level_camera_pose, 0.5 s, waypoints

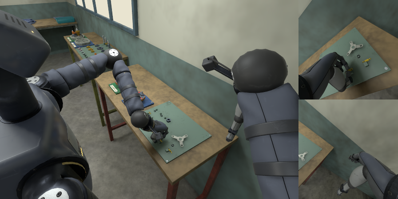R 247 316 303, 0 100 0, 83 0 56, 96, tips 15 -12 123, 21 106 124, 4 106 125, -13 107 122, -28 104 102. L 51 657 542, 0 100 0, -79 0 -61, 0, tips 18 -36 106, 19 -55 108, 6 -44 64, -10 -42 58, -22 -41 53. Base. Camera 672, 0 60 80, 100 0 0
R562579326500600500583500556096t500500500i500500500m500500500r500500500l500500500 L513664385500600500421500439000t500500500i500500500m500500500r500500500l500500500 B500500500

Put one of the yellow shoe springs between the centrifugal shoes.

L513667386t501497498i501502499
